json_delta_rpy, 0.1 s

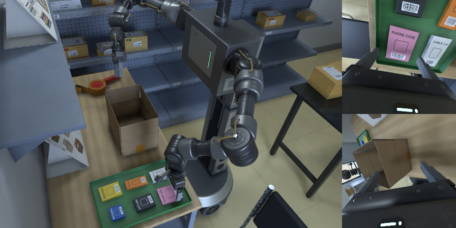R 464 -264 241, 21 55 -81, -4 -82 -57, 110. L 443 387 62, 0 0 -100, -8 -100 0, 103. Base. Camera 807 938 1123, -36 -63 -68, -89 45 6

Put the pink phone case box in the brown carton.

{"left": {"position": {"x": -0.4, "y": 0.1, "z": -9.4}, "grip": 0.89}}
